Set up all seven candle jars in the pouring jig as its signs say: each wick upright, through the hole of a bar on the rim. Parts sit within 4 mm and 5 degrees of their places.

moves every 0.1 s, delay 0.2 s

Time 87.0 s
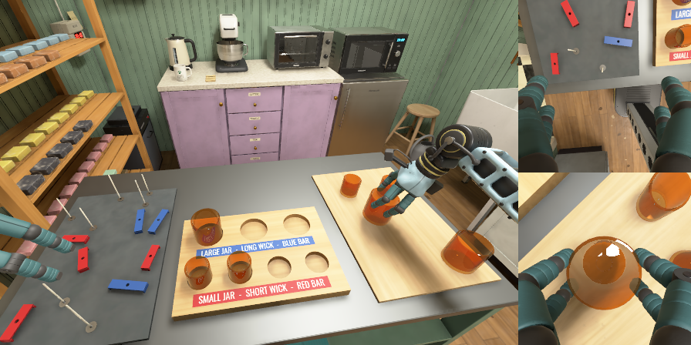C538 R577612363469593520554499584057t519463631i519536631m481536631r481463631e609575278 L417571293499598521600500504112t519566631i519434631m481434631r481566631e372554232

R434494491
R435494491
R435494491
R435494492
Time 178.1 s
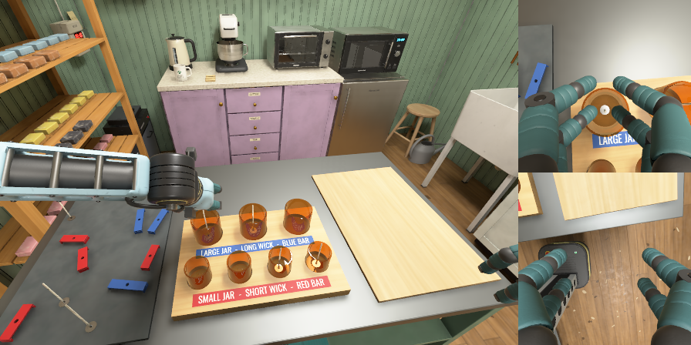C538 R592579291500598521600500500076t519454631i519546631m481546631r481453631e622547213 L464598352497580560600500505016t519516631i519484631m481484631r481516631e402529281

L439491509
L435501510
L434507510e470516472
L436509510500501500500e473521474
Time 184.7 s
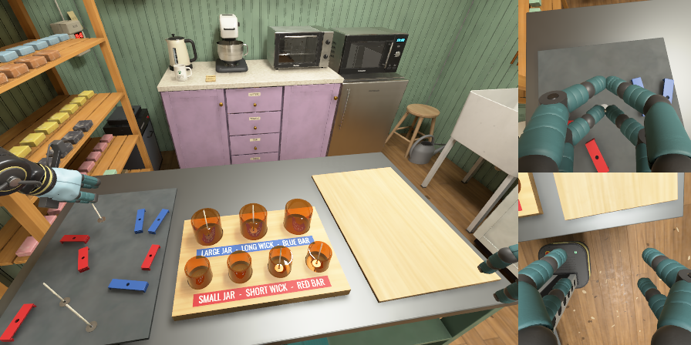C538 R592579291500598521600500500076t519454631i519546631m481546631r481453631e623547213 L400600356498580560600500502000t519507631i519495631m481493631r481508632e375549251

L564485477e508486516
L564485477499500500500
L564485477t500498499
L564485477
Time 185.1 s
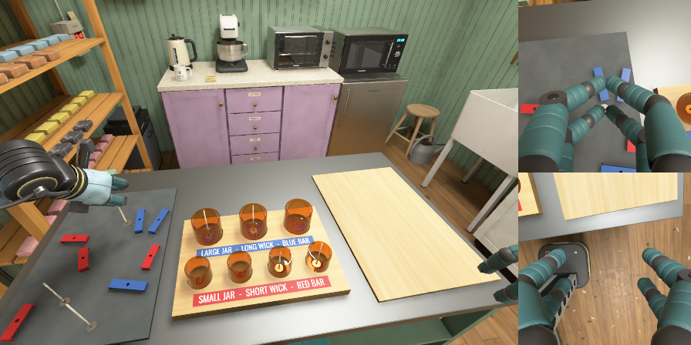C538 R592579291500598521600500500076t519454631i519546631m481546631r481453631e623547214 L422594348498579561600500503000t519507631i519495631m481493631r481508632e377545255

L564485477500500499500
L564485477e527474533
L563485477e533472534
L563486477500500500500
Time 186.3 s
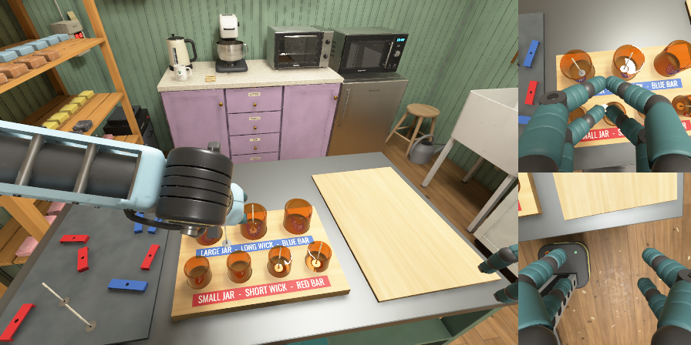C538 R592579291500598521600500500076t519454631i519546631m481546631r481453631e622547214 L486587326497580560600500504000t519508631i519495631m481493631r481508632e414526287

L500542498t500498499
L499532498
L499518498
L499508498500500500500
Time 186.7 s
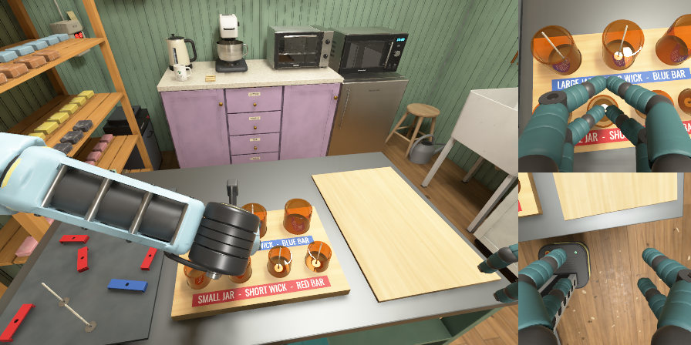C538 R592579291500598521600500500076t519454631i519546631m481546631r481453631e622547213 L489605325498580560600500504000t519508630i519495631m481493631r481508632e419532292

hold
hold
hold
hold
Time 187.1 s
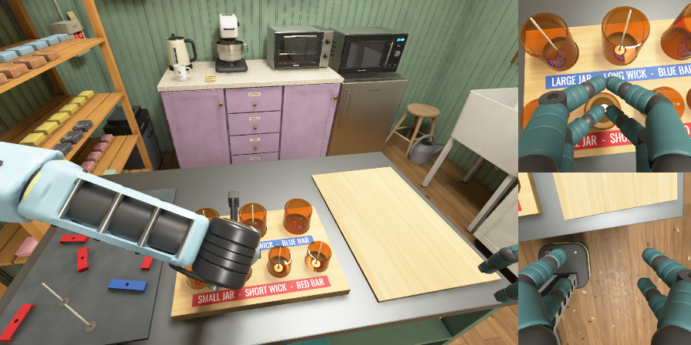C538 R592579291500598521600500500076t519454631i519546631m481546631r481453631e622547213 L488607325498580560600500504000t519508630i519495631m481493631r481508632e419534293

L499500499
L498500499
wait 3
L498503499
L498505499e503498500
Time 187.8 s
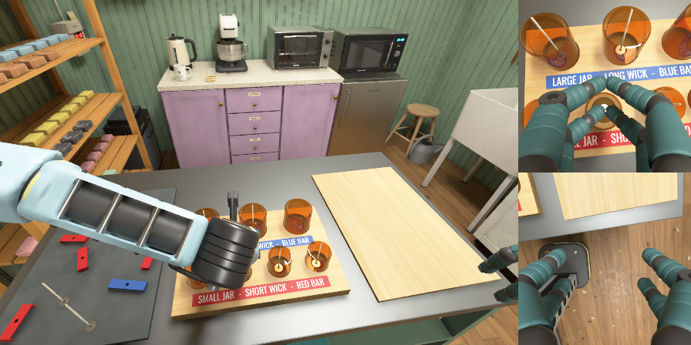C538 R592579291500598521600500500076t519454631i519546631m481546631r481453631e622547213 L488607325498580560600500504000t519508630i519495631m481493631r481508632e419534293

L498507498e503500501
L499506498
hold
L499502499i500503498
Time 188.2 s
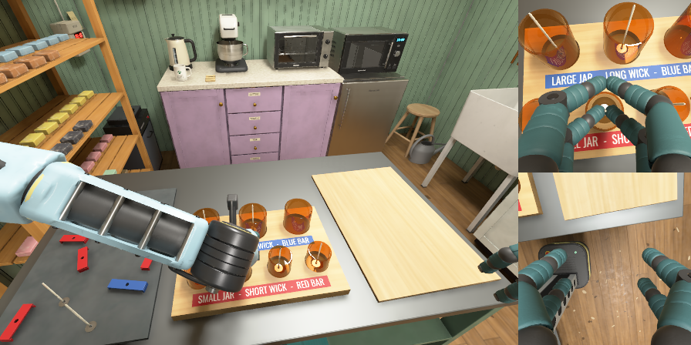C538 R592579291500598521600500500076t519454631i519546631m481546631r481453631e622547213 L488610325498580560600500504000t519508630i519495631m481493631r481508632e420534293

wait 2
Lt500499500r500494498
Lt500508501i500493501m500495500r500504500
Lt500525502i500474502m500477501r500522501
Lt500532501i500462501m500465500r500534500
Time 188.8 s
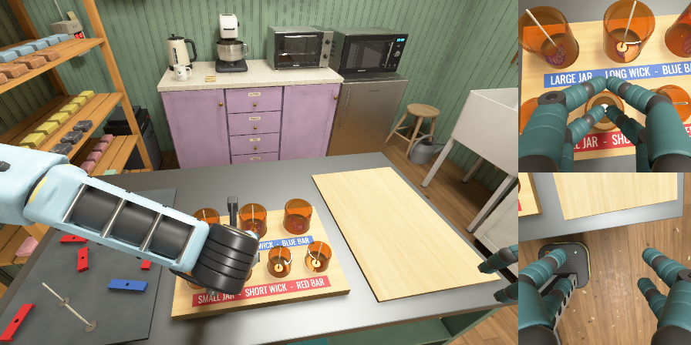C538 R592579291500598521600500500076t519454631i519546631m481546631r481453631e622547213 L488610325498580560600500504000t519508631i519495630m481493631r481508632e420534293

Lt500528499i500467499m500469499r500531499
Li500480498r500519498
Lm500491499
Lt500502500i500497500
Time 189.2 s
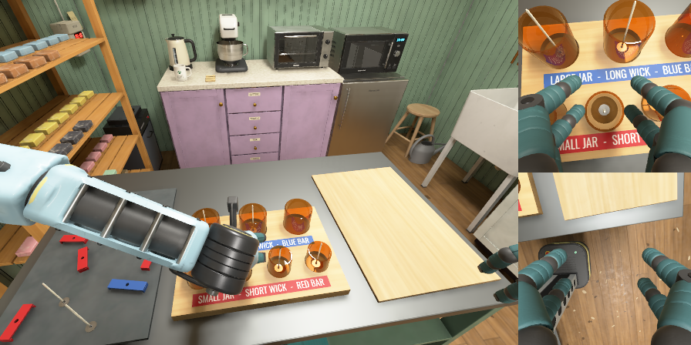C538 R592579291500598521600500500076t519454631i519546631m481546631r481453631e622547213 L488610325498580560600500504065t519541632i519460632m481462632r481539632e420534293

L499498499
L498489499t500499500i500501500
L494480500i500501500
L481474503499500500500
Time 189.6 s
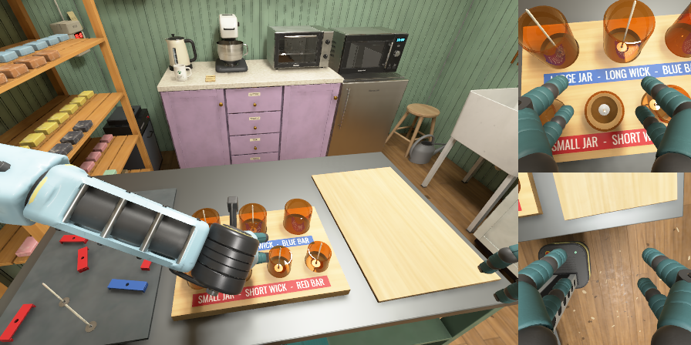C538 R592579291500598521600500500076t519454631i519546631m481546631r481453631e622547213 L488610325498580560600500504074t519545631i519455631m481456631r481544631e419534293

L465474507
L449483511498500500500
L439495512497500500500
L435505513497500500500e446511463
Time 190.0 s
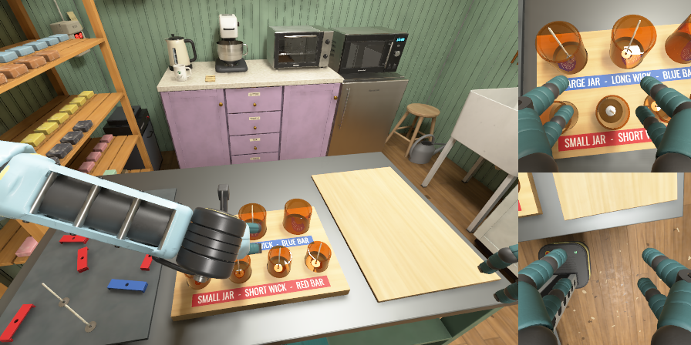C538 R592579291500598521600500500076t519454631i519546631m481546631r481453631e622547213 L480602327498580559600500504072t519544631i519456631m481456631r481544631e407531286

L435510514497500500500
L435512514497500500500
L435513513497500500500
L435513513497500500500
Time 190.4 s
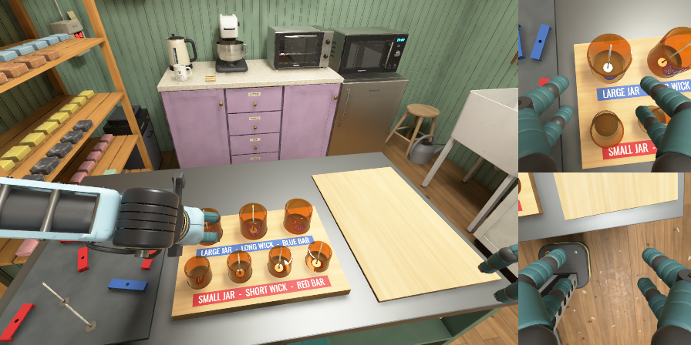C538 R592579291500598521600500500076t519454631i519546631m481546631r481453631e622547213 L459603332499583556600499503072t519544631i519456631m481456631r481544631e389536273

L435513513497500501500
L435513513497500501500
L435513513497500501500e482525468
L435513513497500501500e486523472
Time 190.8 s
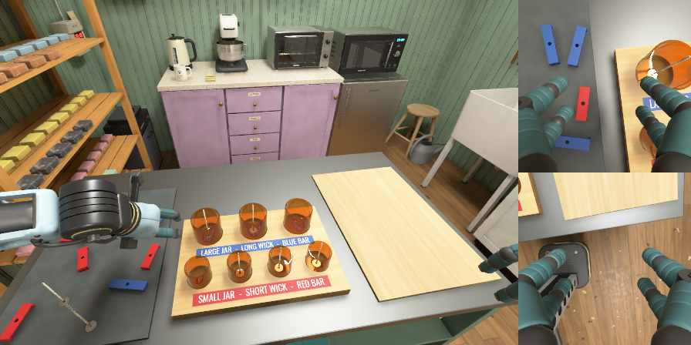C538 R592578291500598521600500500076t519454631i519546631m481546631r481453631e623547214 L434608337499585552600499503072t519544631i519456631m481456631r481544631e379544259

L435513513497499501500
L435513514497500500500
L435512514497500500500
L436512514497500500500
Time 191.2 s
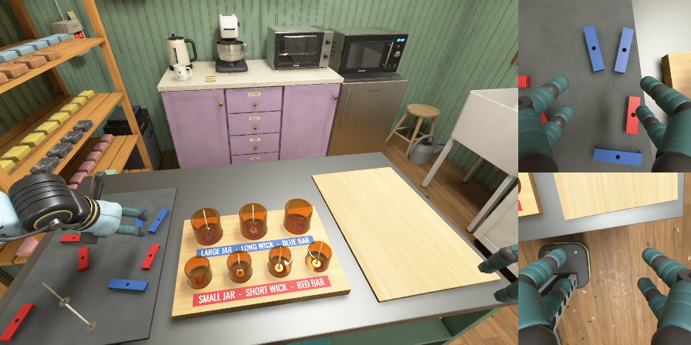C538 R592579291500598521600500500076t519454631i519546631m481546631r481453631e622547213 L414613342499587549600500503072t519544631i519456631m481456631r481544631e374551250

L438511513
L443511512498500501500
L449509510498500501500
L460507508
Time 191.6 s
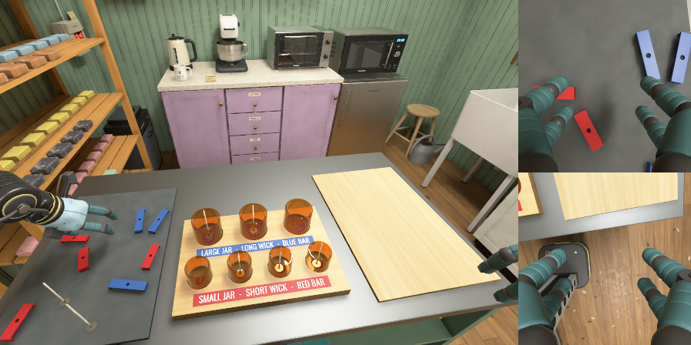C538 R592579291500598521600500500076t519454631i519546631m481546631r481453631e623547213 L392617347500589546600499503072t519544631i519456631m481456631r481544631e374553248

L471505506499500501500
L483502504
hold
hold
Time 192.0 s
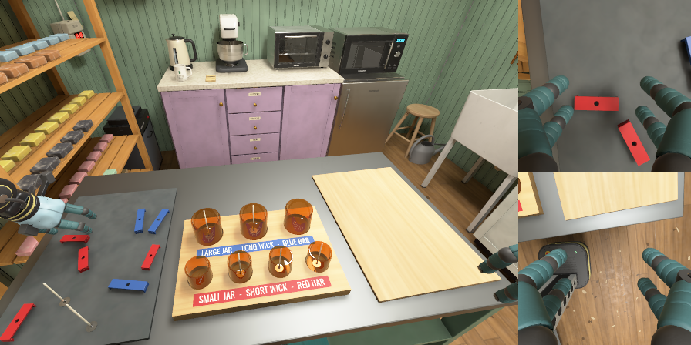C538 R592579291500598521600500500076t519454631i519546631m481546631r481453631e623547213 L378620349500590544600499502072t519544631i519456631m481456631r481544631e375553251

hold
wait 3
L502500499
hold
hold
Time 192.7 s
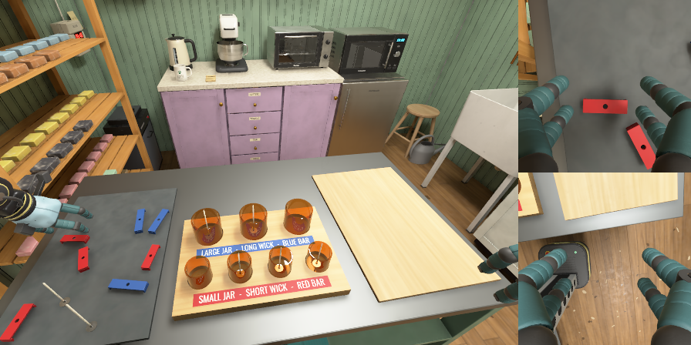C538 R592579291500598521600500500076t519454631i519546631m481546631r481453631e623547213 L377620350499590544600500502072t519544631i519456631m481456631r481544631e375553251

hold
L500506499
L500513499500501500500
L500518499
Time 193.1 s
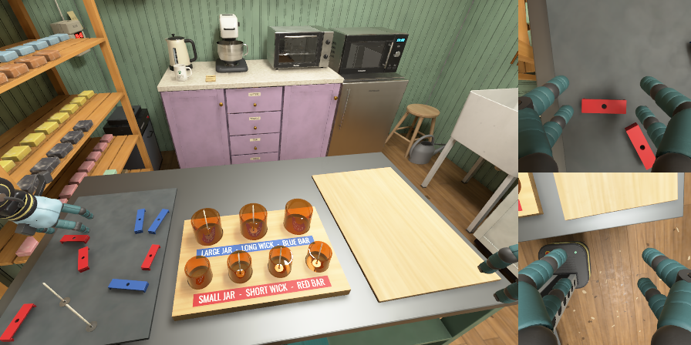C538 R592579291500598521600500500076t519454631i519546631m481546631r481453631e623547213 L377621350499590544600500502072t519544631i519456631m481456631r481544631e375554251

L501518500500502500500
L501515499e503498506
L501512499e501500505
L500507499e501500502
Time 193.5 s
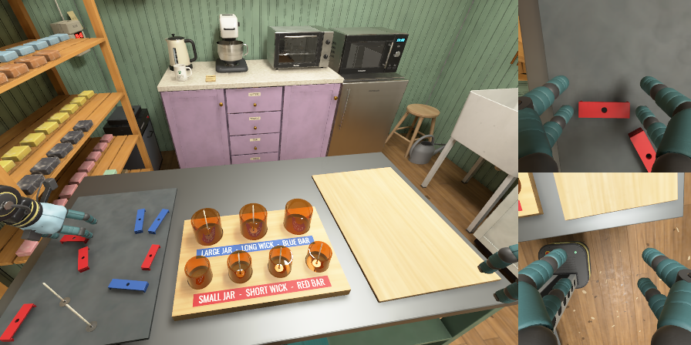C538 R592579291500598521600500500076t519454631i519546631m481546631r481453631e623547213 L377627350500590544600500500072t519544631i519456631m481456631r481544631e375554253

Le501500502
hold
hold
hold
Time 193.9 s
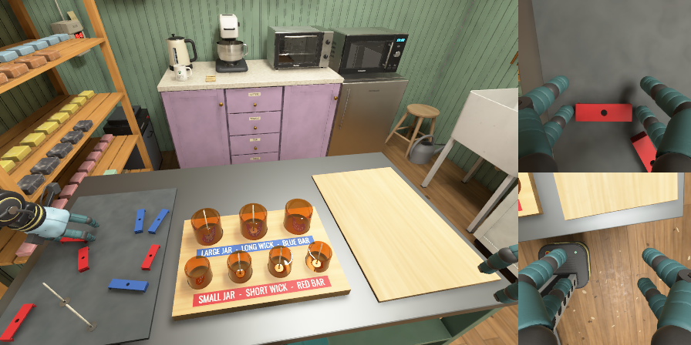C538 R592579291500598521600500500076t519454631i519546631m481546631r481453631e622547213 L377629350500590544600500500072t519544631i519456631m481456631r481544631e375554254

Lt500495500i500505500m500505500r500495500
hold
Lt500495500i500505500r500495500
Lt500496500i500505500m500505500r500495500
Lt500496500i500505500m500505500r500494500
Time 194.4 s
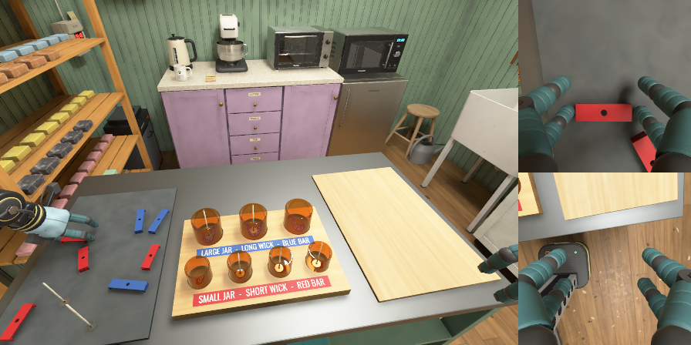C538 R592579291500598521600500500076t519454631i519546631m481546631r481453631e623547213 L377629350500590544600500500063t519539631i519460631m481459631r481540631e376554254

Lt500487498i500519497m500520497r500480497
L500498499t500480496i500531493m500532493r500468493
L502490499t500503500i500497500m500502500r500499500
L507480498m500502500
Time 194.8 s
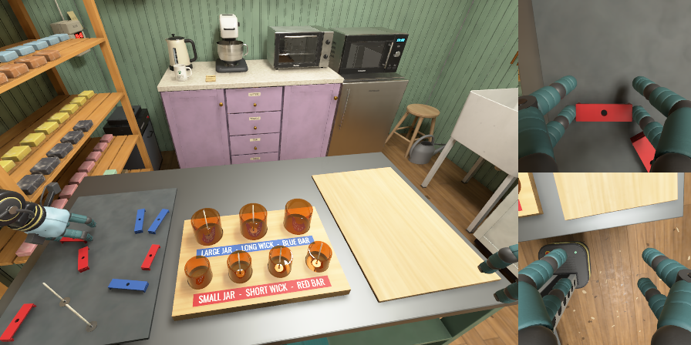C538 R592579291500598521600500500076t519454631i519546631m481546631r481453631e622547213 L377629350500590544600500500033t519526629i519477629m481462631r481537631e375554254

L521471496
L536468493500499500500r500497500
L551472491m500504500
L560478490500498500500r500496500
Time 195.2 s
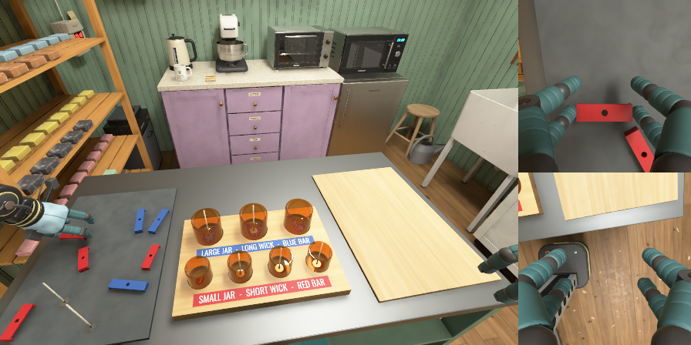C538 R592579291500598521600500500076t519454631i519546631m481546631r481453631e623547213 L381622349500590544600500501054t519536631i519466631m481461631r481539631e375553251

L565483490m500505500
L566486489500498499500r500495500
L567488489500498499500m500505500e508487519
L566488488m500506500r500494500
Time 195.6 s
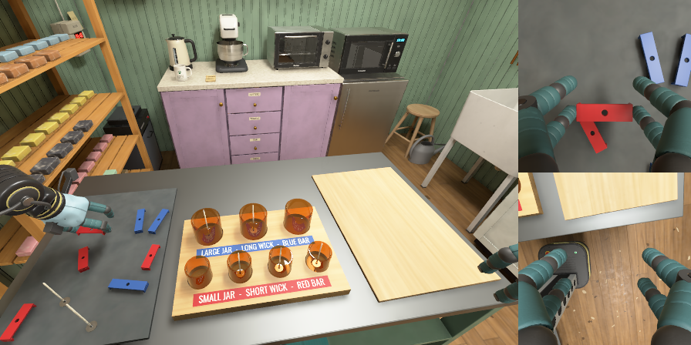C538 R592579291500598521600500500076t519454631i519546631m481546631r481453631e623547213 L404614346498590544600500503056t519536631i519464631m481462631r481539631e375551252

L567488488500498500500
L566488488r500493500
L567489489499498500500
L566489489499498499500m500507499e527481537
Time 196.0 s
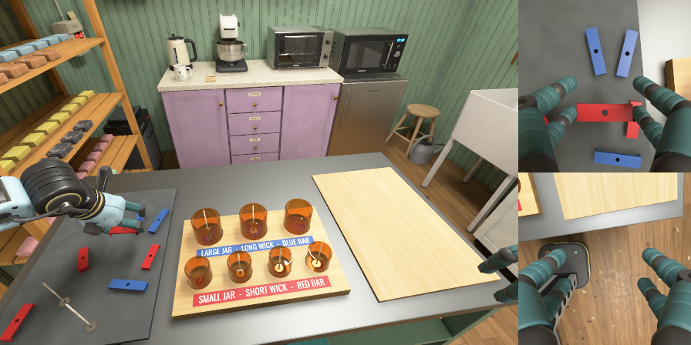C538 R592579291500598521600500500076t519454631i519546631m481546631r481453631e622547213 L427610342497590544600501506056t519536631i519464631m481462631r481539631e380546262

L566489489500498499500r500493499
L566488489m500508499r500492499
L566488488500498499500
L566488488
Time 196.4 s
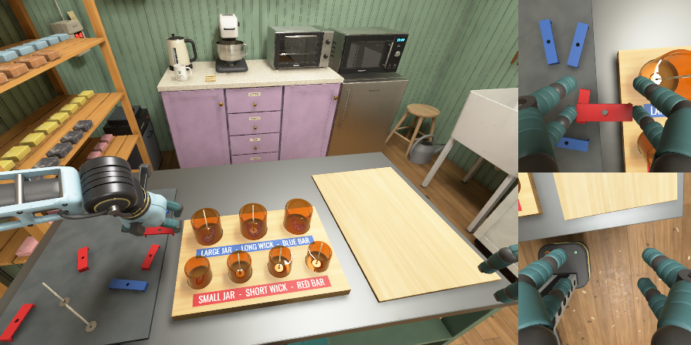C538 R592579291500598521600500500076t519454631i519546631m481546631r481453631e622547213 L448607339496590544600501508056t519536631i519464631m481462631r481538631e390539275

L566488488500498499500m500508499r500491499e549485533
L566488489m500509499
L565488488500498500500
L565489488
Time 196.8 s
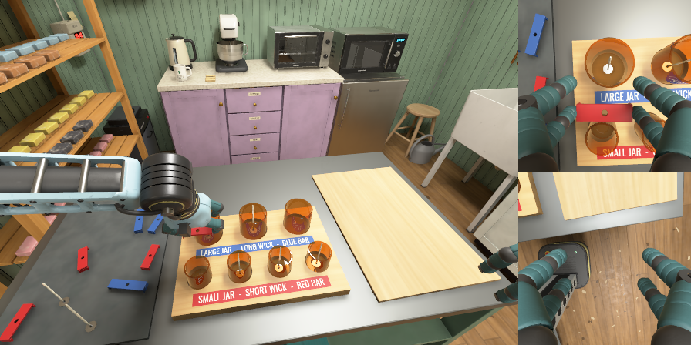C538 R592579291500598521600500500076t519454631i519546631m481546631r481453631e622547213 L471603336495590544599500511056t519536631i519464631m481462631r481538631e406534287

L565491488500498499500m500510499r500490499
L564495489
L557502490500498499500
L548511491m500511499
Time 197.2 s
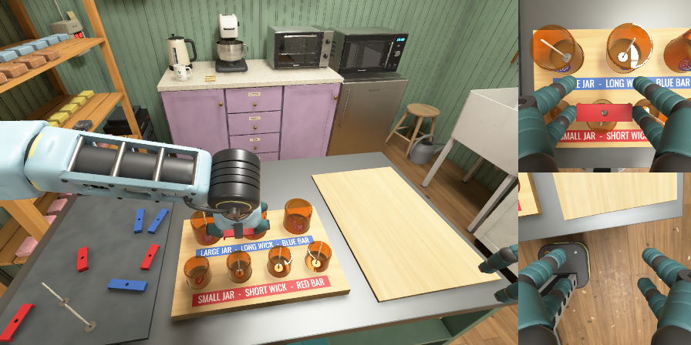C538 R592579291500598521600500500076t519454631i519546631m481546631r481453631e622547213 L497599332494590543599501513056t519536631i519464631m481462631r481538631e427532294

L531518494r500489499
L516520496501500499500
L505515498m500512499
Lr500488499
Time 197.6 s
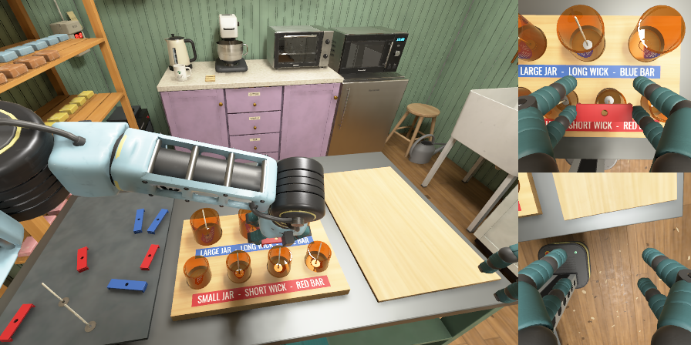C538 R592579291500598521600500500076t519454631i519546631m481546631r481453631e622547213 L509603329493590543599501515056t519536631i519464631m481462631r481538631e440536297

hold
hold
Lm500513499
Lr500487499
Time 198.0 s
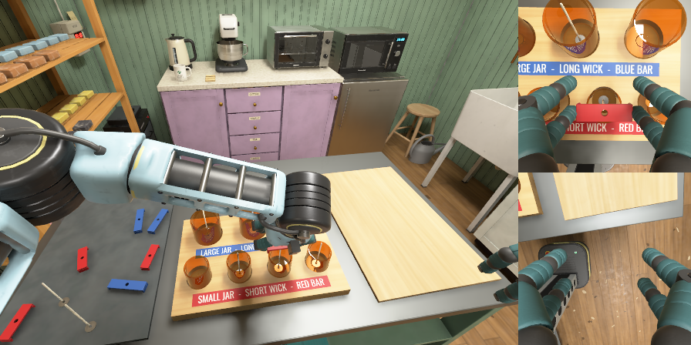C538 R592579291500598521600500500076t519454631i519546631m481546631r481453631e622547213 L511606329494590543599500515056t519536631i519464631m481462631r481538631e441536297

hold
L497500499m500513499
Lr500486499
Lm500514499
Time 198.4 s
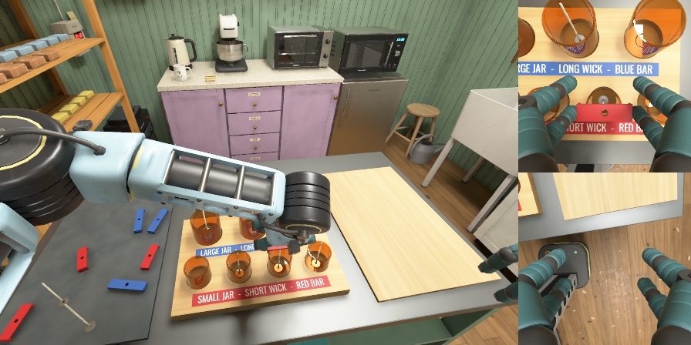C538 R592579291500598521600500500076t519454631i519546631m481546631r481453631e622547213 L510606329494590543599500515056t519536631i519464631m481462631r481538631e440536297

L498499499
Lr500486499
hold
Lm500515499r500485499
L499500499
L499501499500501500500m500515498r500485498
L499502499
L499504499r500484498
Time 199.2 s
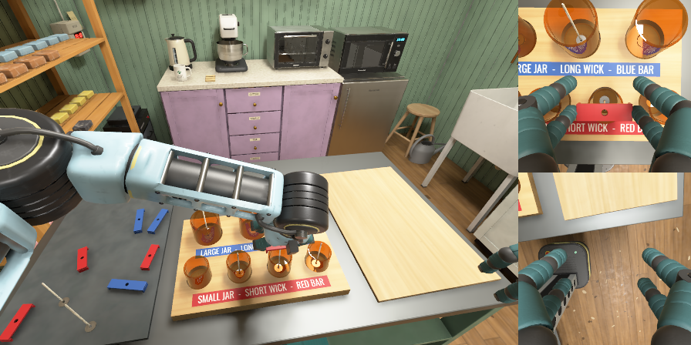C538 R592579291500598521600500500076t519454631i519546631m481546631r481453631e622547213 L510606329494590543599500515056t519536631i519464631m481462632r481538632e440536297

L499505499m500516497
L499507499
L499509499r500484497e504500500
L499512499r500483497e504503501
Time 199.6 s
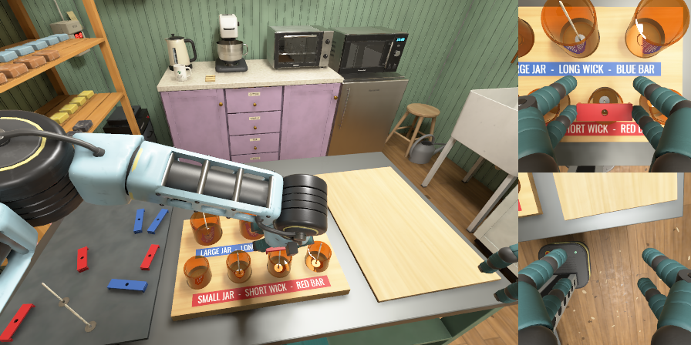C538 R592579291500598521600500500076t519454631i519546631m481546631r481453631e622547213 L510608329494590543599500514056t519536631i519464631m481463631r481538632e440537297

L500512499
L500511499
L499510499r500483497
L499509499m500517498
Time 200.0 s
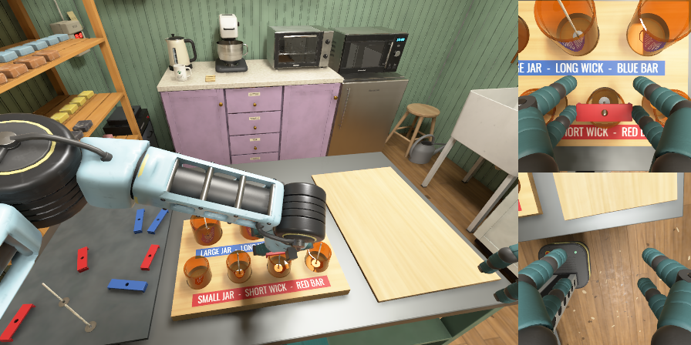C538 R592579291500598521600500500076t519454631i519546631m481546631r481453631e622547213 L510612329494590543599500514056t519536631i519464631m481462631r481538631e441539298

L499507499
Lm500518497
hold
Lr500482496
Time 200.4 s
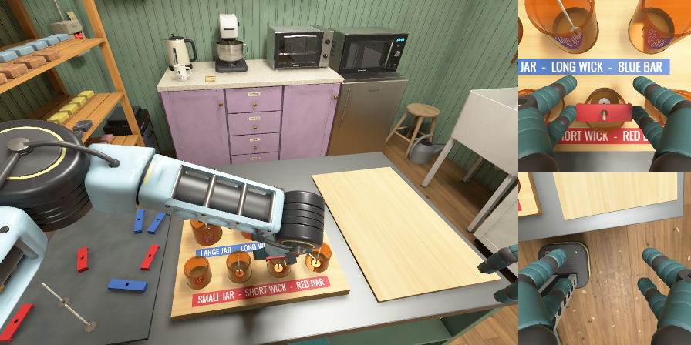C538 R592579291500598521600500500076t519454631i519546631m481546631r481453631e622547213 L510615329494590543599500514056t519536631i519464631m481462631r481537631e442540298

hold
Lm500518497
Lt500511501i500489501m500507500r500493500
Li500489500m500506500r500495500
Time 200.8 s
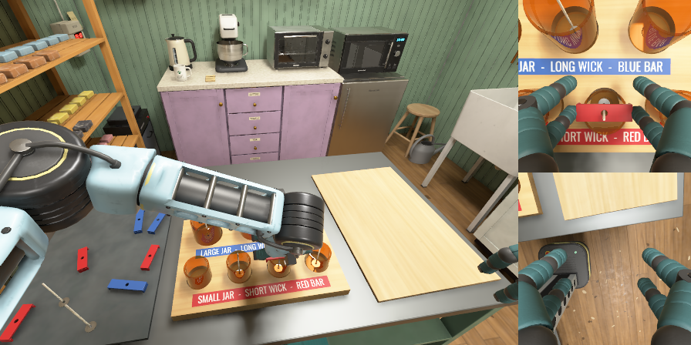C538 R592579291500598521600500500076t519454631i519546631m481546631r481453631e622547213 L510615330494590543599500514056t519536631i519464631m481462631r481537631e442540298

Lt500508500m500504500r500496501
Lm500503500r500498500
Lm500501501r500499501
Lm500499500r500500501
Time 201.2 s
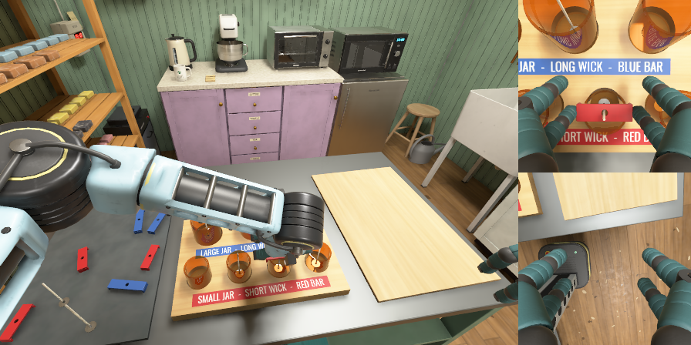C538 R592579291500598521600500500076t519454631i519546631m481546631r481453631e622547213 L510615330494590543599500514077t519547631i519454631m481461631r481539631e442540298

Lm500498500r500502500
Lm500497500r500503500
Lm500495500r500505500
Lm500494500r500506500
hold
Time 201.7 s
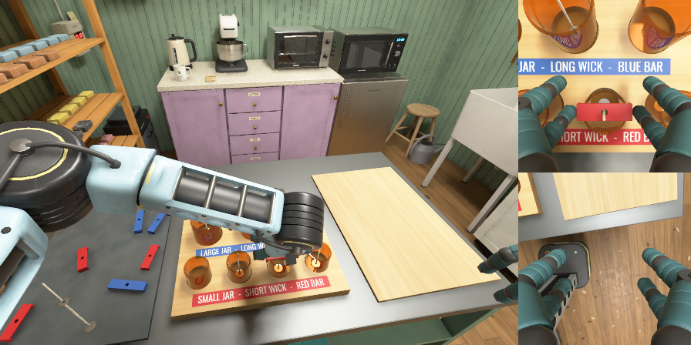C538 R592579291500598521600500500076t519454631i519546631m481546631r481453631e622547213 L510615330494590543599500514077t519547631i519453631m481459632r481541632e442540298

Lr500503499
hold
hold
L499489498t500506500i500494500m500493499r500507500
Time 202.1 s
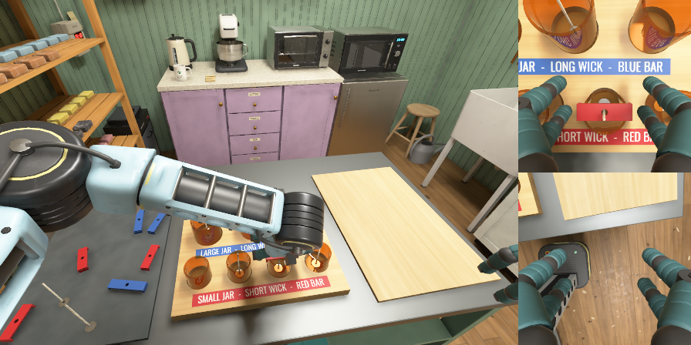C538 R592579291500598521600500500076t519454631i519546631m481546631r481453631e622547213 L510615330494590543599500514077t519547631i519453631m481454632r481547631e442540298

L498478499
L495463500500499500500r500505500
L489456502500496500500m500497500
L475460509500489500500
L460471515500483500500i500499500
